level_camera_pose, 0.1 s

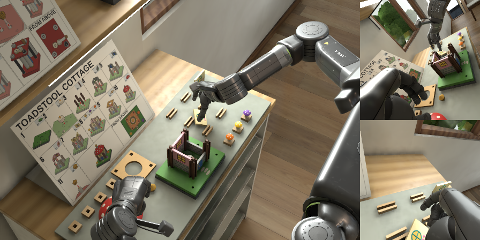R 52 1084 986, -31 95 -4, -16 -1 99, 51, tips 15 2 125, 15 92 125, 6 43 74, -10 40 66, -22 39 60. L -97 972 573, 4 95 31, -13 31 -94, 21, tips 15 -28 125, 24 -64 125, 7 -65 125, -10 -40 66, -22 -39 60. Base. Camera 2014, 0 76 65, 100 0 0
R513771496469595496484499599051t500500500i500500500m500500500r500500500l500500500 L476743393504595531487531406021t500500500i500500500m500500500r500500500l500500500 B500500500

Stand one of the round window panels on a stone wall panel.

R513774496468595497490500600051t500500499m500499500r500501499l500501499 L476743393504595531487531406022t500501500
